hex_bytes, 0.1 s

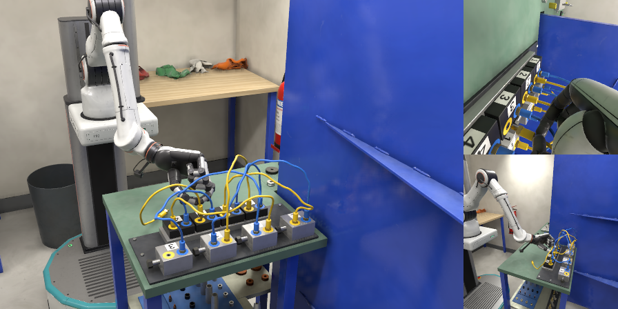R -76 671 1156, 38 47 -80, 90 0 43, 0, tips 26 55 156, 27 73 157, 10 64 89, -15 62 79, -31 59 72. Base. Camera 787, 1 41 91, 100 -2 0

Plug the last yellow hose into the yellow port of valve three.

80B7FA7FE800800800FFF8007E881380081481A800800800800800800800800800800800800
